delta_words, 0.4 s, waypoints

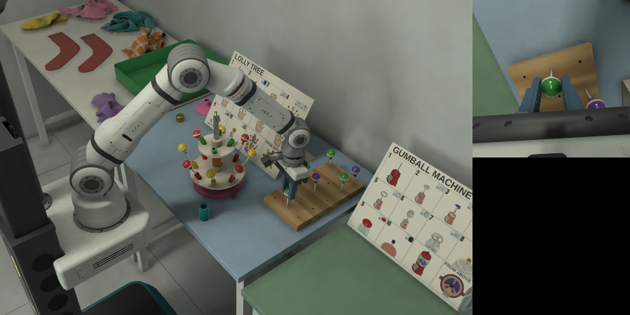R 160 1101 1167, -4 100 -3, -44 1 90, 28. Base. Camera 1191, 0 64 77, 100 0 0

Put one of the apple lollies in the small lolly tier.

R left 21 up 85 away 5 cw 1 tipright 2 close 7
